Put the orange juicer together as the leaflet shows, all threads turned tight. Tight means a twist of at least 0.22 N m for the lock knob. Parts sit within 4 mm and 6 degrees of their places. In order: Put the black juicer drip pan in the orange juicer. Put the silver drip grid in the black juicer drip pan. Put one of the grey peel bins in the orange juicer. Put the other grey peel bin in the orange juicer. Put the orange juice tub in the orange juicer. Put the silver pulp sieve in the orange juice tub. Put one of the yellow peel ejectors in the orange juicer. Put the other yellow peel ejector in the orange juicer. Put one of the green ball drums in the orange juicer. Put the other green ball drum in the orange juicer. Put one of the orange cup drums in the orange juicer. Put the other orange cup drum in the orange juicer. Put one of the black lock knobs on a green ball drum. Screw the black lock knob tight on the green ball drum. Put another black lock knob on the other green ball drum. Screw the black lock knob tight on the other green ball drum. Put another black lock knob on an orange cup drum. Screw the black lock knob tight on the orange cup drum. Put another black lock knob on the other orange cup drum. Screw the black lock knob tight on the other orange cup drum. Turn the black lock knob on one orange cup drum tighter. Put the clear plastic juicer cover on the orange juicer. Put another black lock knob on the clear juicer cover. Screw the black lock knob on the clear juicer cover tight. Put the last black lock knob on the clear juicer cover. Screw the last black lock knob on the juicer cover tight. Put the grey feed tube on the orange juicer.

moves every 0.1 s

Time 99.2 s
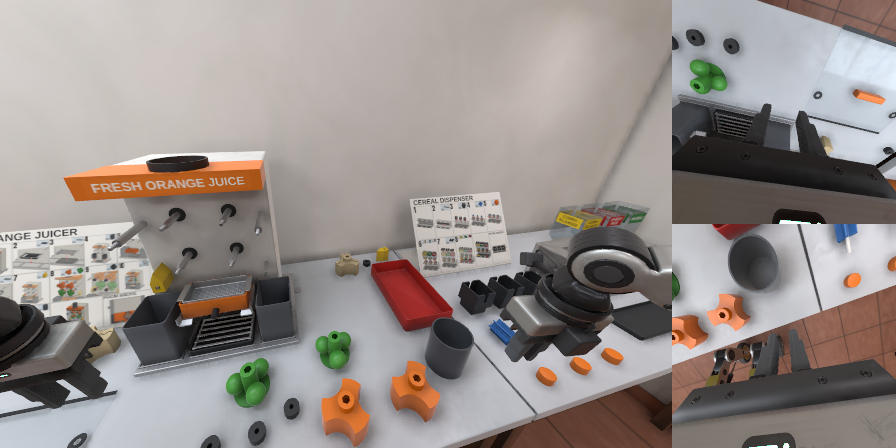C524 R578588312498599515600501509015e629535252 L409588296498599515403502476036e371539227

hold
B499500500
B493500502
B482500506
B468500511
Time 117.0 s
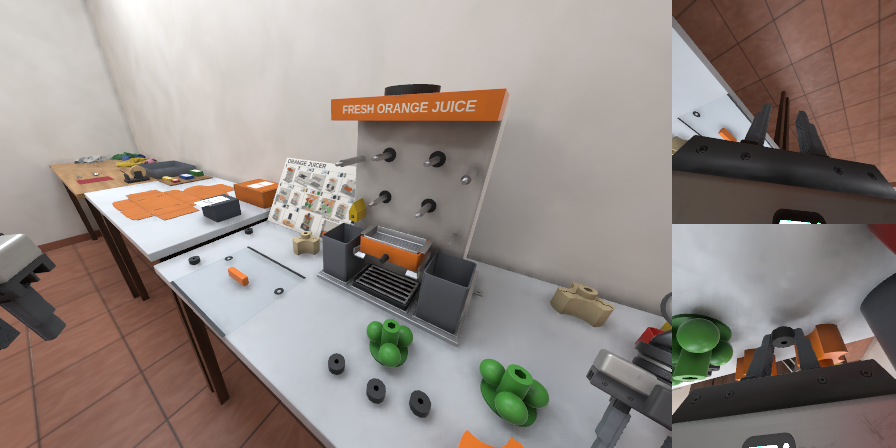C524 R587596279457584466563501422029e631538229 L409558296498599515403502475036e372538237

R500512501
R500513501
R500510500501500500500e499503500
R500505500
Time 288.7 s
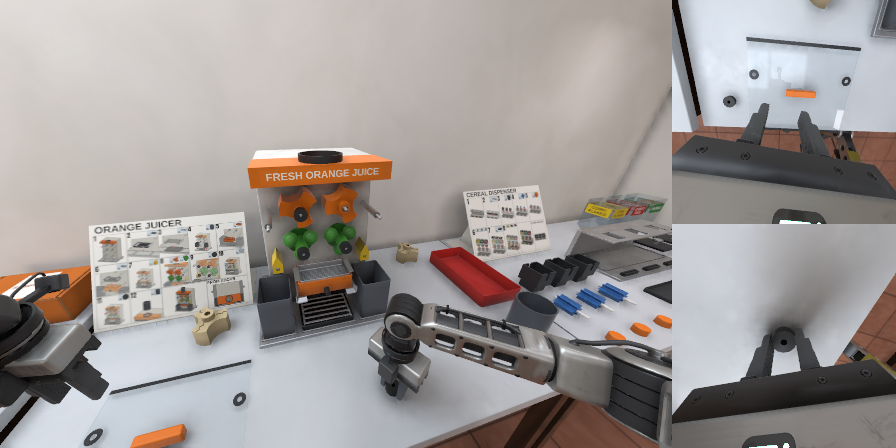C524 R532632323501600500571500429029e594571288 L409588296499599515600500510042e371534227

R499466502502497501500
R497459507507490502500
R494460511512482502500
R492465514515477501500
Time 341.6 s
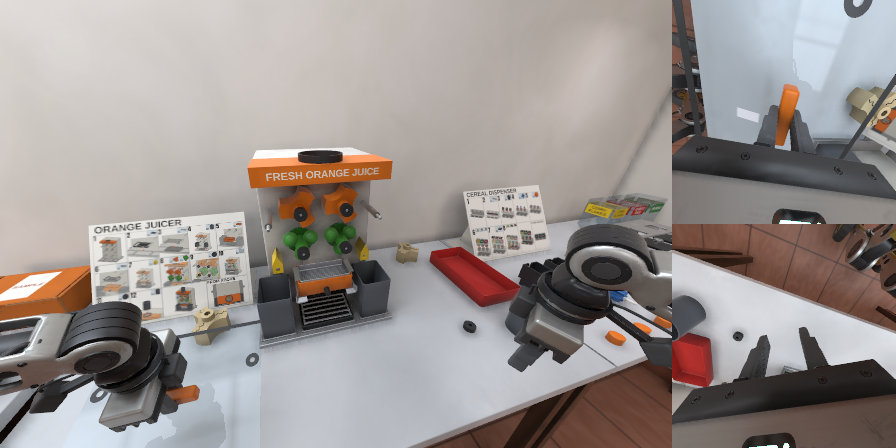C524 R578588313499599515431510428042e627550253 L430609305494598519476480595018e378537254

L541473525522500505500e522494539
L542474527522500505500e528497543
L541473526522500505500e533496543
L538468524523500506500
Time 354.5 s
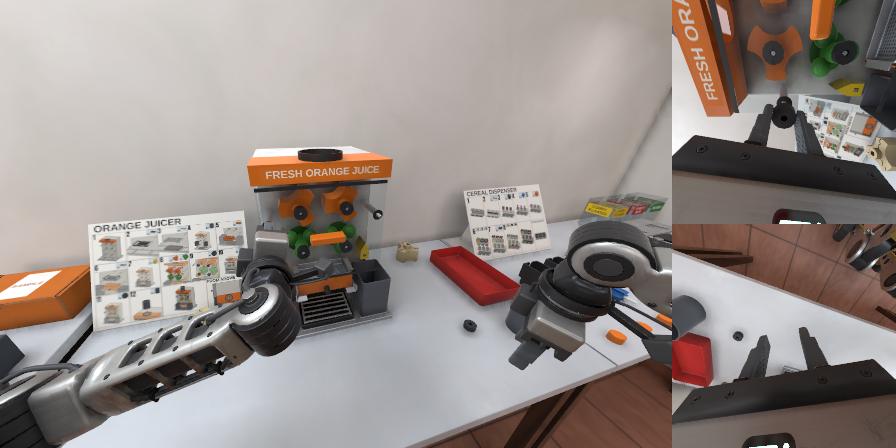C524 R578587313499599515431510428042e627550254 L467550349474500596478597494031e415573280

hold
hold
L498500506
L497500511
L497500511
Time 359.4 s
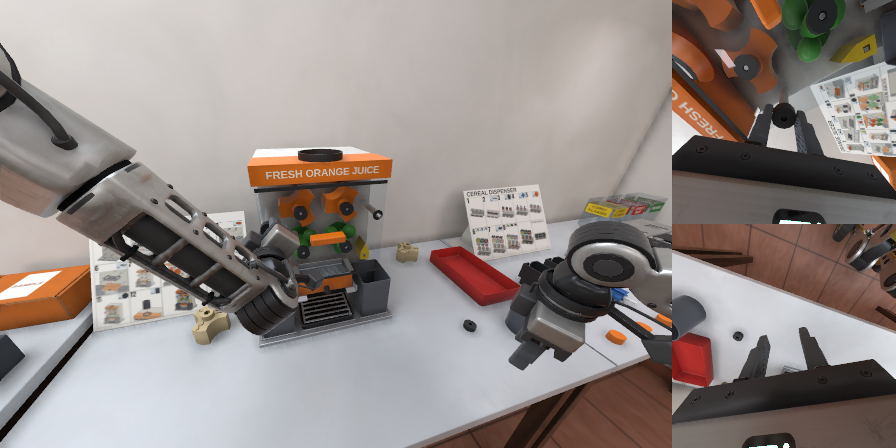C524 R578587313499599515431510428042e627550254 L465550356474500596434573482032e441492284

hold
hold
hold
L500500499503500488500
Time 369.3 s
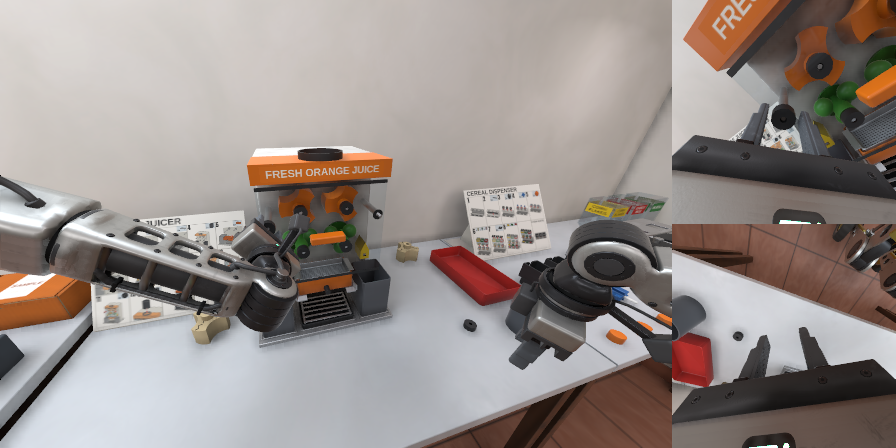C524 R578586313499599515431510428042e627550254 L465549357473500596565574518042e418514289

L500500500514500449500
L500500500514500449500
L499500500514500449500
L500500500514500449500e491529499
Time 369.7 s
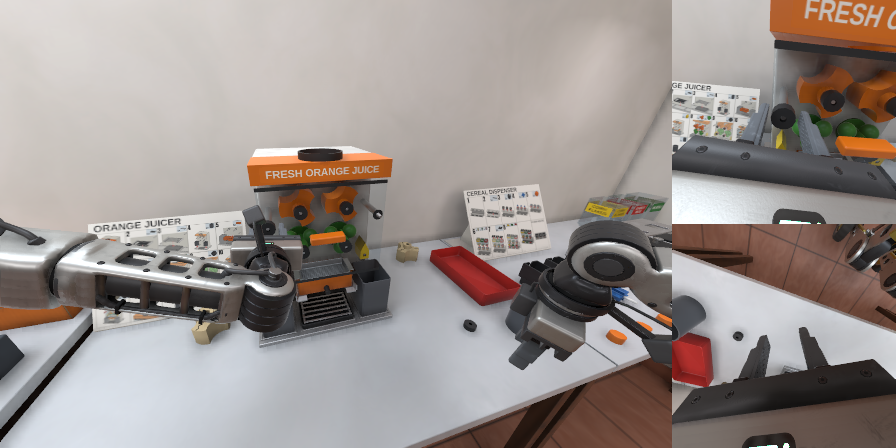C524 R578586313499599515431510428042e627550254 L465549357474501596596503526042e412528289

L500500500514500449500
L500500500514500449500
L500501500514500449500
L501500500514500449500e499528497
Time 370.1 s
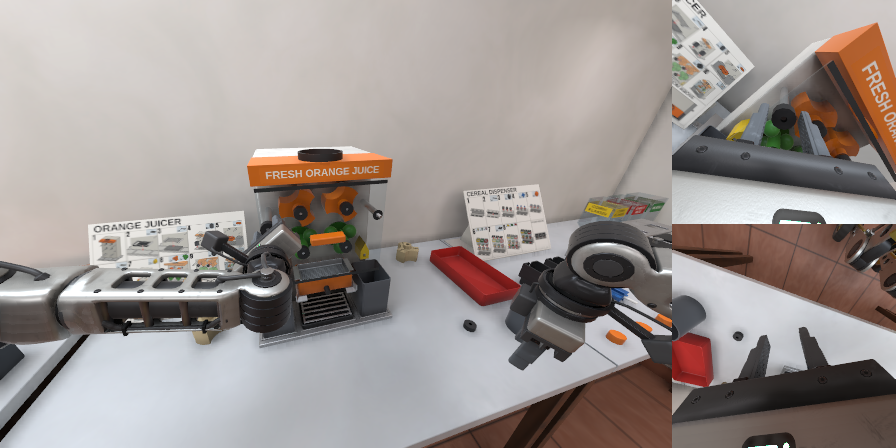C524 R578587313499599515431510428042e627550254 L464550357474501596576439521042e409541288

L500500500514500449500
L500500500514500449500
L500501500514500448500e502530494
L500500500514500448500
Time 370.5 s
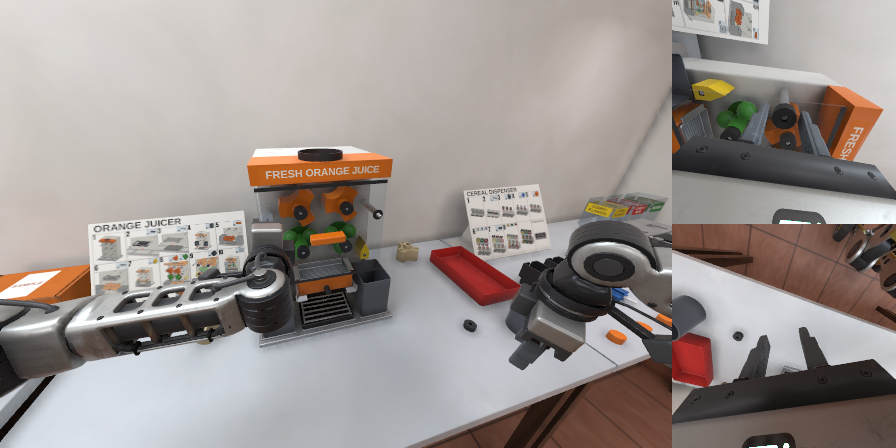C524 R578586313499599515431510428042e627550254 L465550357474501597511401504042e409554286

L500500500514499449500
L500500500514500449500e507528493
L501500500514500449500
L500500500514500449500
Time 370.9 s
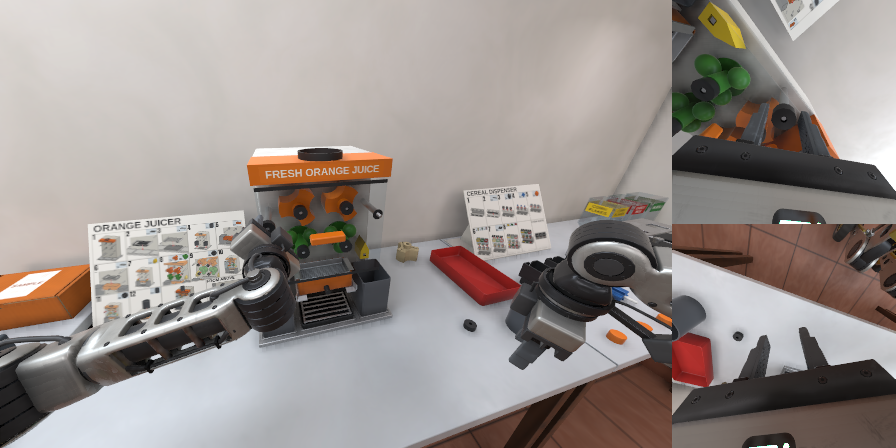C524 R578586313499599515431510428042e627550254 L464549357474501596432429482042e412566283

L501501500514500449500e512527490
L500500500514500449500
L500499500514500449500e515526489
L500500500514500449500
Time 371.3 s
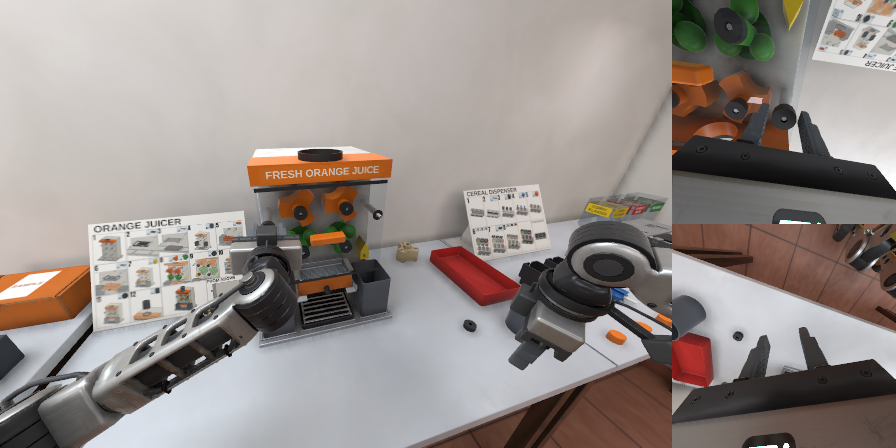C524 R578587313499599515431510428042e627550254 L464550357474501597403500474042e418578278

L501500500514500449500e519525488
L500501499511500460500
L500500499505499480500
hold
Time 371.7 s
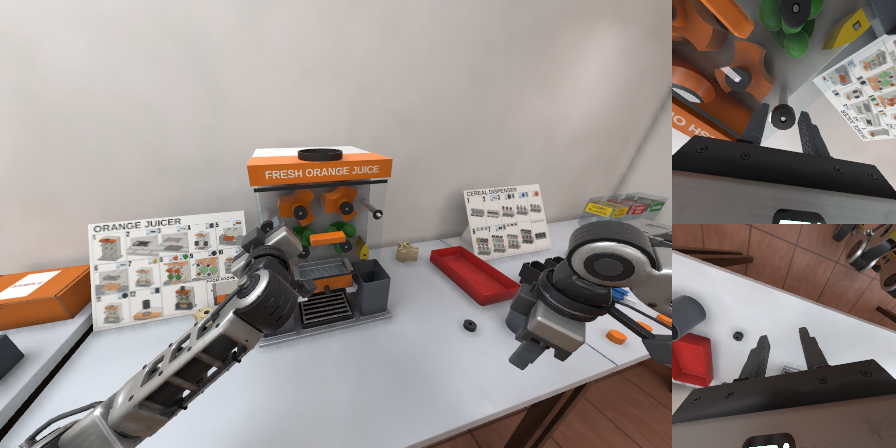C524 R578586313499599515431510428042e627550254 L464550357474501596420555478042e424586274

hold
hold
L500500500501500501460
L500500500501500501460
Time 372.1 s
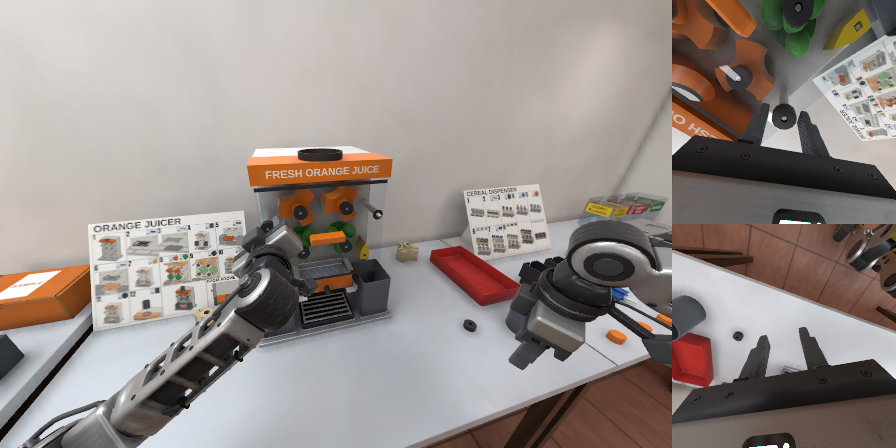C524 R578586313499599515431510428042e627550254 L465549357473501596420555477041e425586274

L500500501500501500471
hold
L500500501497500512500
L501500501491501533500e484482509
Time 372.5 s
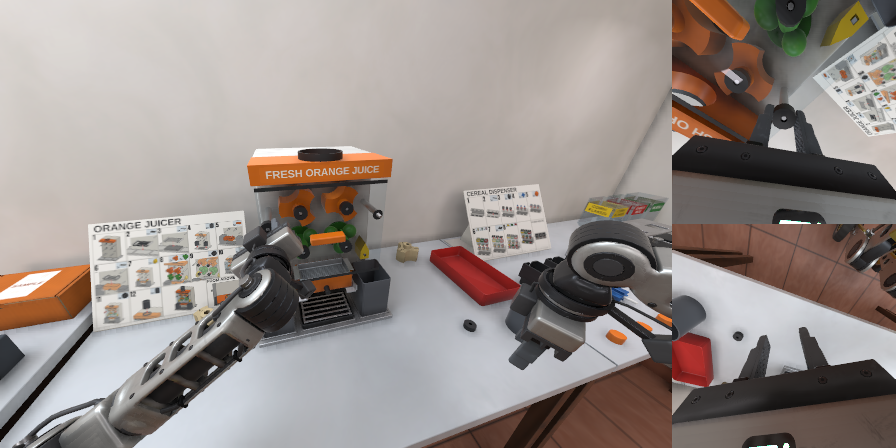C524 R578586313499599515431510428042e627550254 L464550357473500596413543476029e424586275

L500500501487501549500
L500500501485501554500e479471513
L500500501485500555500
L500500501485500555500e484470512
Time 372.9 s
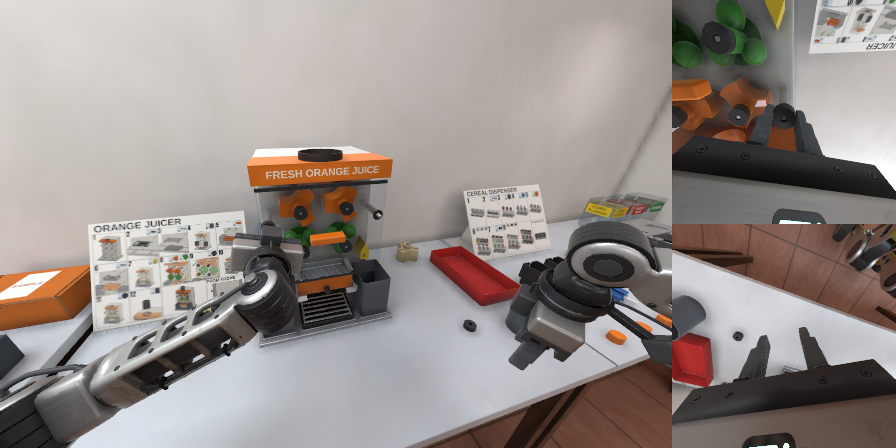C524 R578587313499599515431510428042e627550254 L464550357473500596407474474029e416574280

L500500501485500554500
L500500501485500554500e488467511
L501500501485500554500
L501500501485500554500
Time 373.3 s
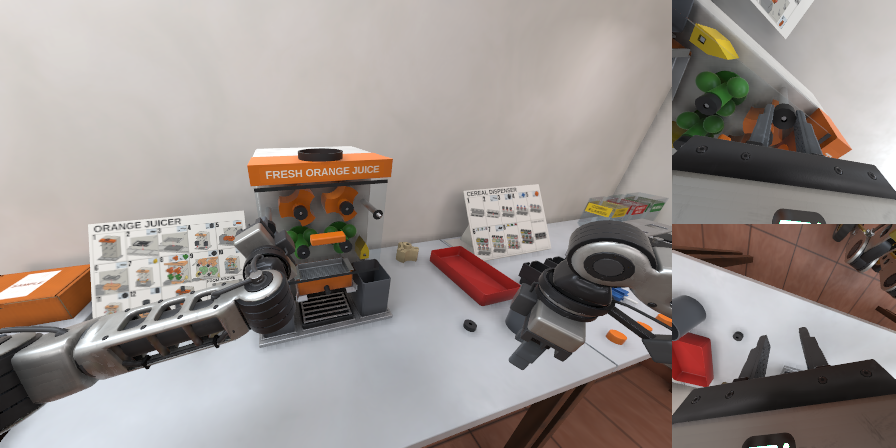C524 R578586313499599515431510428042e627550254 L464549357474500596465407490029e410561284

L501500501485500554500
L501500501485500555500e497466508
L501500501485500555500
L501500501485500554500
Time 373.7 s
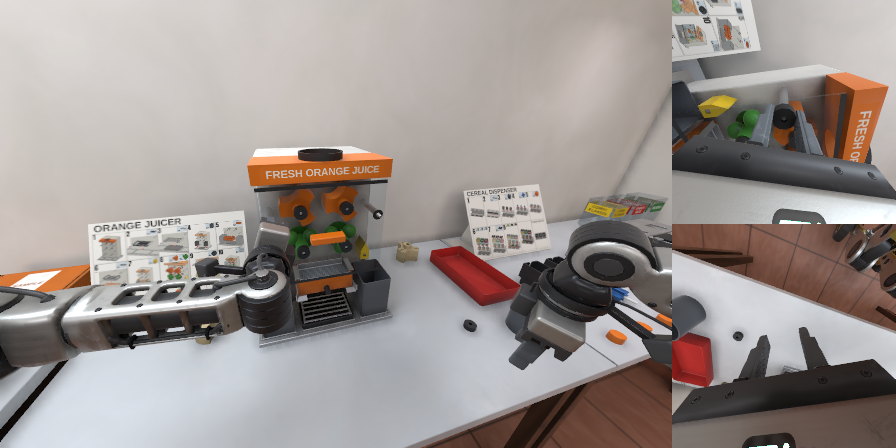C524 R578586313499599515431510428042e627550254 L464549357474500597543410511029e408548287

L501500501485499554500e503467506
L501500501485499555500
L501500501485499555500
L501500501485499554500
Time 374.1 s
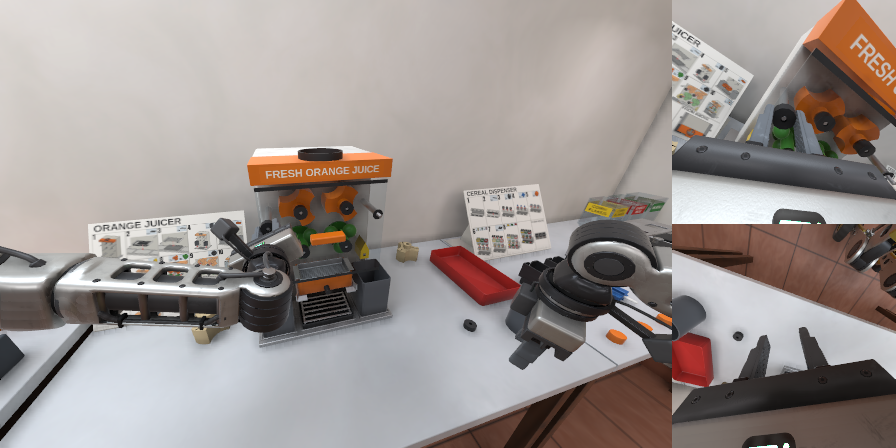C524 R578586313499599515431510428042e627550254 L464549357474500597593472525029e410534289

L501500501485499554500e511465503
L501500501485499554500
L501500501485500555500
L501500501486500555500
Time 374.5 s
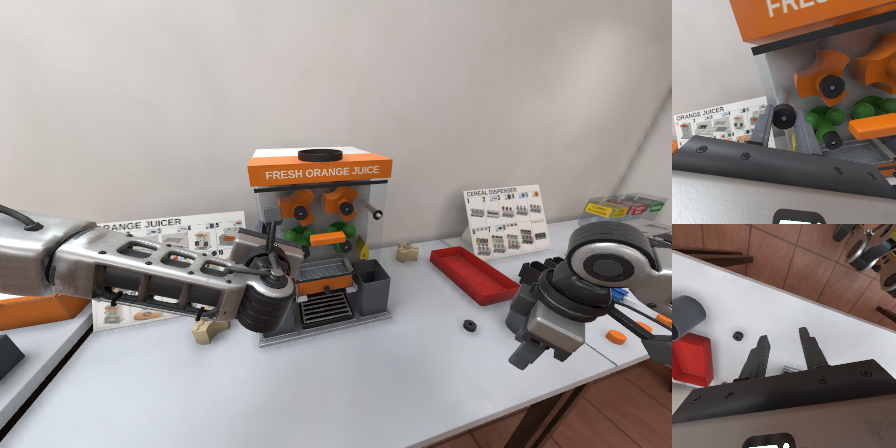C524 R578587313499599515431510428042e627550254 L464550357474500597582553522029e414520289

L501500501486500554500e520465498
L501500501486500554500
L501500501486500554500
L501500501486500554500
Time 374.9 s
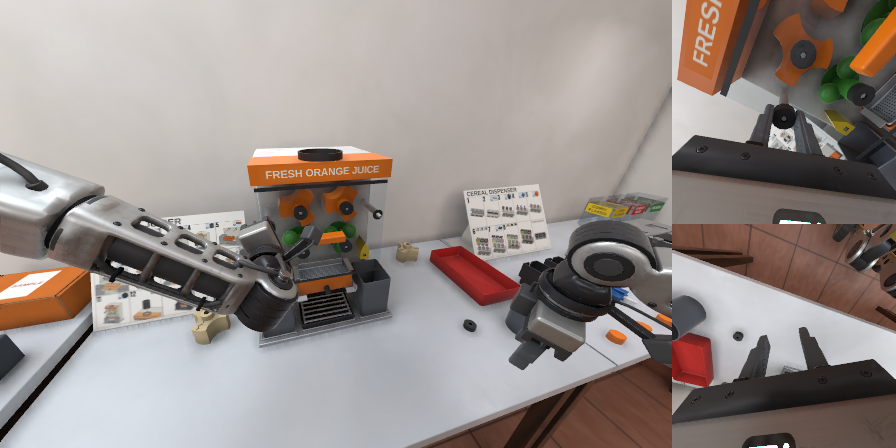C524 R578586313499599515431510428042e627550254 L464549357474501597519598504029e423506288

L500500501489500542500
L500500501495500522500
hold
hold
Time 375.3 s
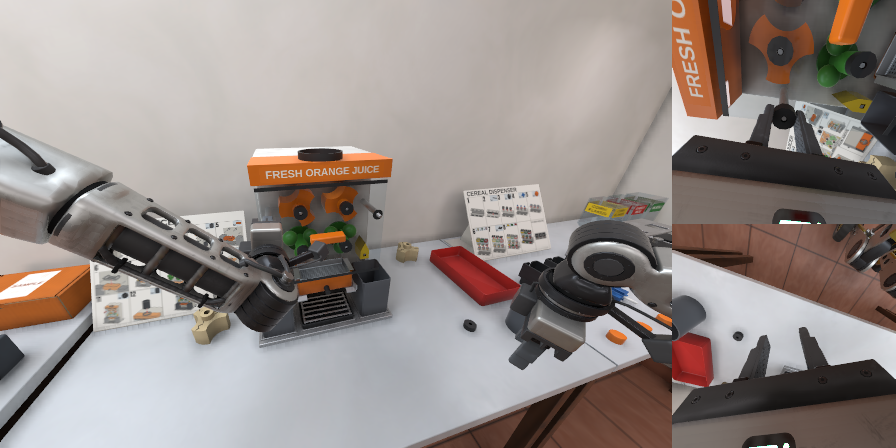C524 R578586313499599515431510428042e627550254 L464549357474500596492600497029e428501287

R500500500500500500503 L500500501500500502513
hold
hold
hold
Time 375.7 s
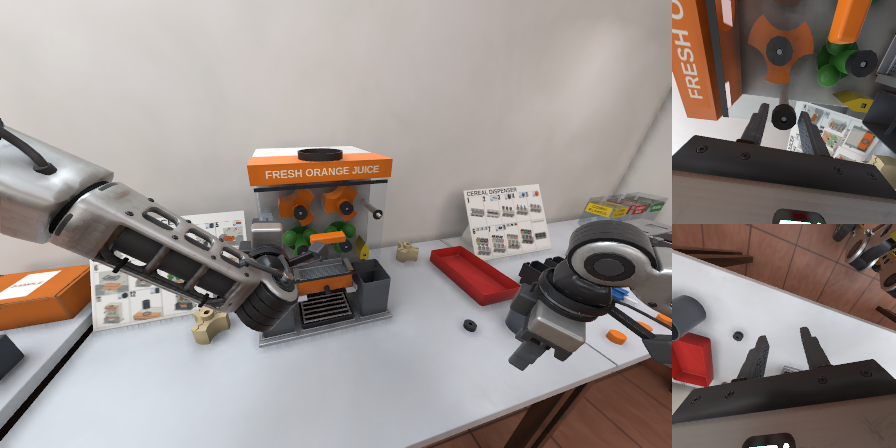C524 R578586313499599515431510428045e627550254 L464549357473500596490600497042e429500287

L501500497
L504500486
L507501474499500499500
L502505469494500490500
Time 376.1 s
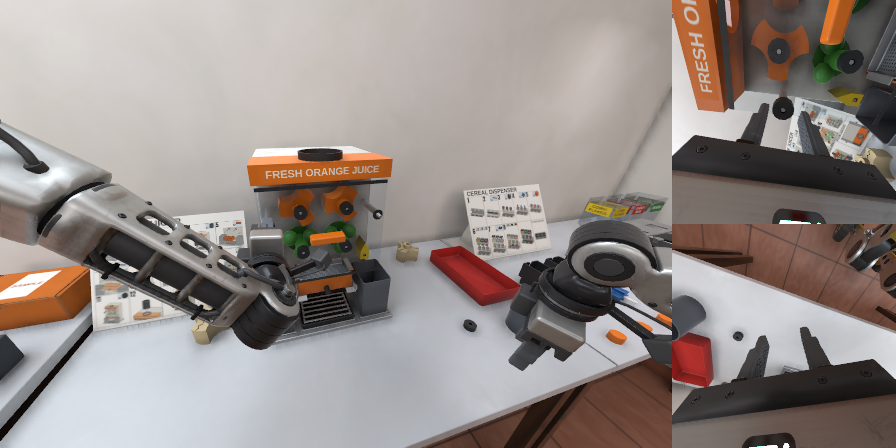C524 R578586313499599515431510428045e627550254 L466550349474502596492600496042e429500286

L493509469489499480500
L484514474486497474500
R501502503500497500500 L479517479485495472500
R507511520498485498500 L474519481484493471500
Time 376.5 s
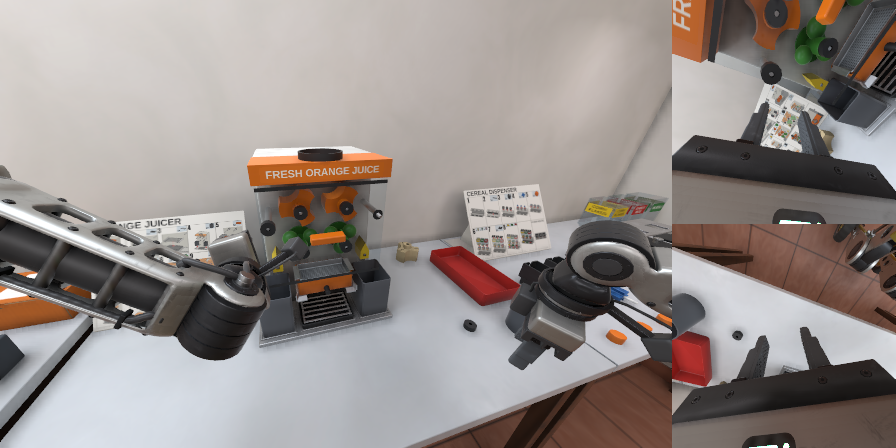C524 R579587314498599515434510425045e627550254 L459556339475532592531592476042e414501281

R513521538497473496500 L470521480484491471500
R514525547496466495500 L467523479483489472500
R515525547497465495500 L464524476483487474500
R516525547497465496500 L462523473483485475500
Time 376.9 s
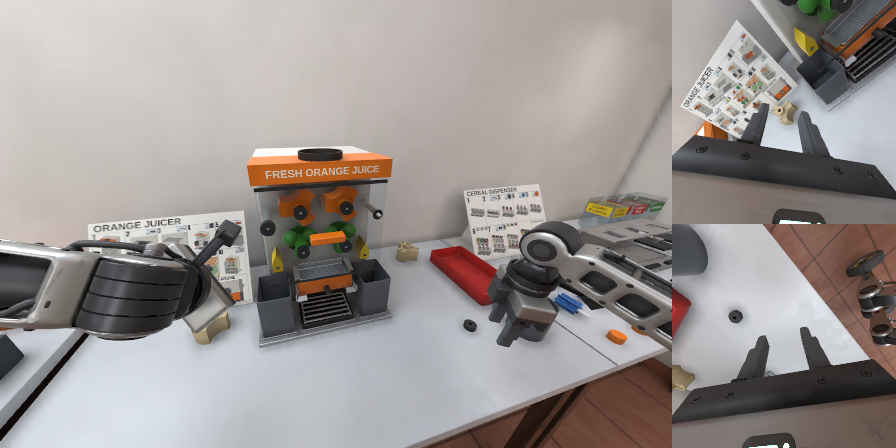C524 R585598333499600508477508403045e619561266 L444566329480562576569564466042e393508268

R517525548497464497500 L460524471482484477500
R516525548497464497500 L460524469482483478500
R516525547497465497500 L460524467482481479500
R515526544497468498500 L462523466482480482500
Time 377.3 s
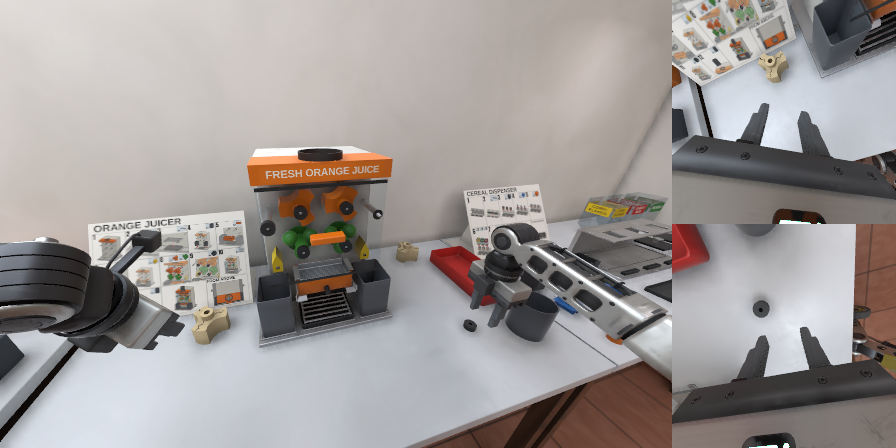C524 R592609353499600501529502404045e608564280 L427576315488585552593528475042e377519247

R513527539498471499500 L464522466481480484500
R509527526499481499500 L465520466481480485500
R504525513500491499500 L466519467481479487500
R502516505501497499500 L473516472483482490500
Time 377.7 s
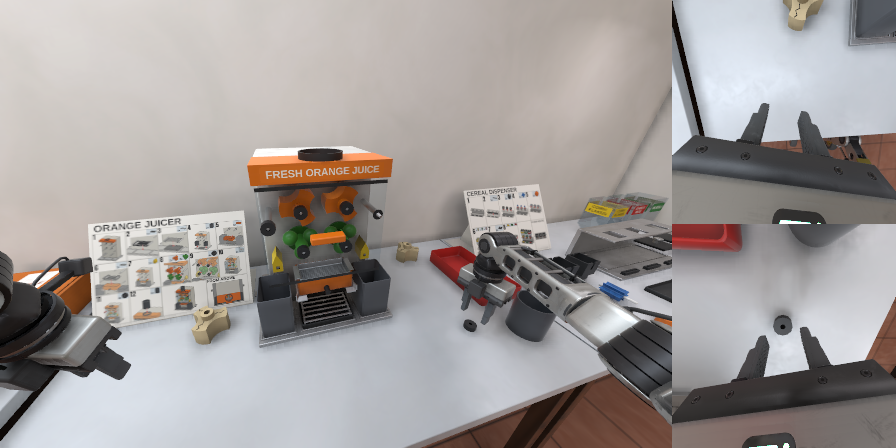C524 R595620362500600499550499414045e597563291 L413585301496597524600504501042e372529231

R501507502 L480511479487487493500
L489506488493493497500
hold
hold
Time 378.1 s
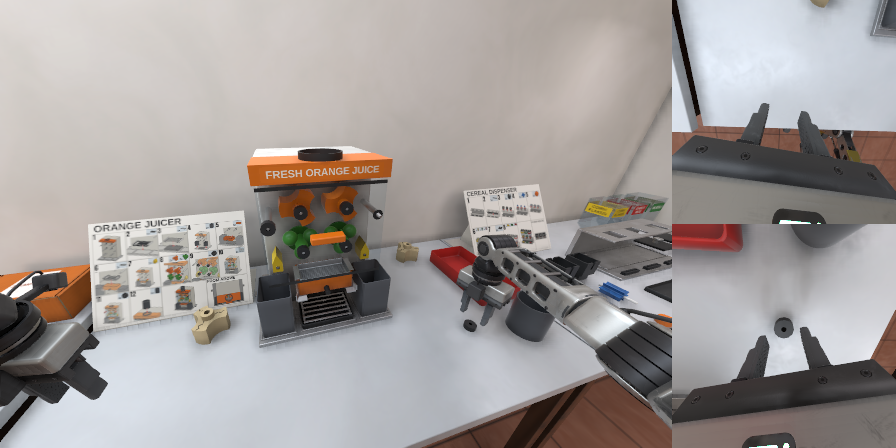C524 R595621362500600500550500414045e596563291 L409587296499599515600499509042e371532227

hold
R499511500
R499521499
R499524499
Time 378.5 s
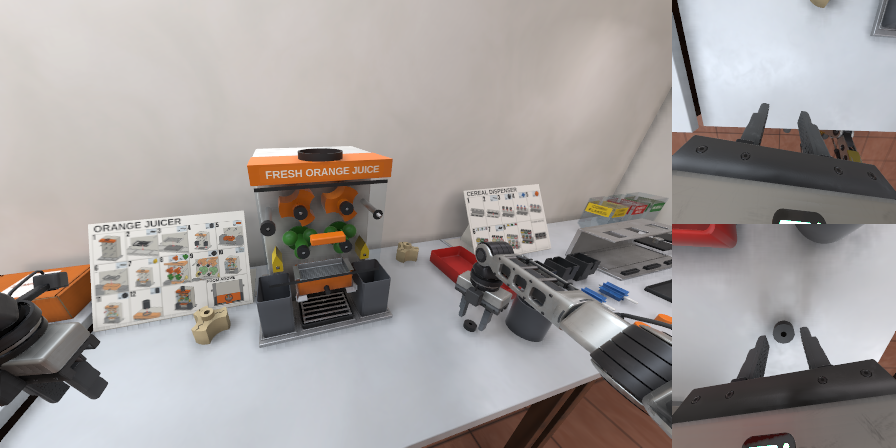C524 R595625362500600500550500414045e595565291 L409587296499599515600500509042e371532227

R500519500
R500511500
hold
hold
hold
